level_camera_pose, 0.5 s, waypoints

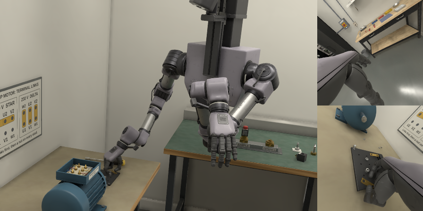R -176 878 1888, 0 100 0, -81 0 -58, 11, tips 15 28 108, 22 64 109, 5 44 74, -11 40 66, -27 37 60. L 208 461 1170, 0 100 0, -5 0 100, 96, tips 15 12 123, 26 -105 124, 5 -106 125, -16 -106 122, -40 -102 103. Base. Camera 883, 2 26 97, 100 -7 0
R456720722500600500419500442011t500500500i500500500m500500500r500500500l500500500 L552615543500600500495500600096t500500500i500500500m500500500r500500500l500500500 B500500500

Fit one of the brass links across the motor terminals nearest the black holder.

R456720722500600500419500442003t500505501i500493500m500500499l500500499 L552615542
